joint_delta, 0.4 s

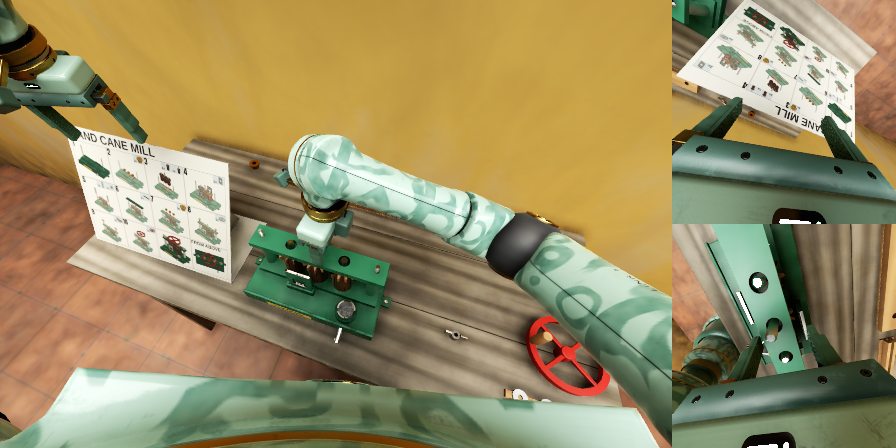R joints 61 4 -71 99 107 -136 -117, 381 42 178, 3 3 -100, 94 -33 1, 62. L joints 122 69 -112 96 127 -103 58, 483 427 339, 15 1 -99, -1 100 1, 110. Torso joints 376. Base. Camera 124 6 621, 57 3 -82, 6 -100 0

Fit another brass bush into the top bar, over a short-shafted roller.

R488623538580496517605490 L498500500500499502499500 T501 B500500500
